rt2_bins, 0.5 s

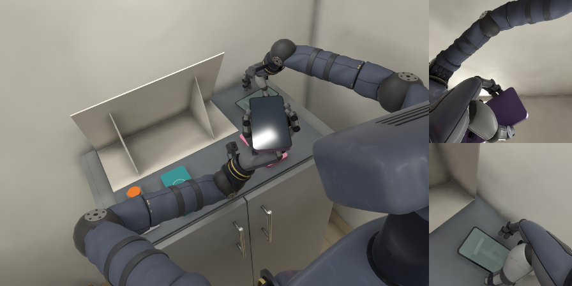R 756 -144 47, 0 0 -100, 97 23 0, 81, tips 15 -1 125, 24 94 126, 6 95 125, -10 40 66, -21 39 60. L 413 -8 285, 7 -3 100, 37 93 0, 65, tips 15 -7 125, 24 -87 126, 6 -87 125, -10 -42 56, -22 -42 51. Base. Camera -39 222 739, 67 -16 -72, -35 -93 -12

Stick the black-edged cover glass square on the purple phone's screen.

0 128 128 116 128 128 128 41 128 128 128 128 128 128 128 128 128 128 128 128 128 128 128 128 128 128 128 128 128 122 128 128 128 128 128 128 128 128 128 128 128 128 128 128 128 128 128 128
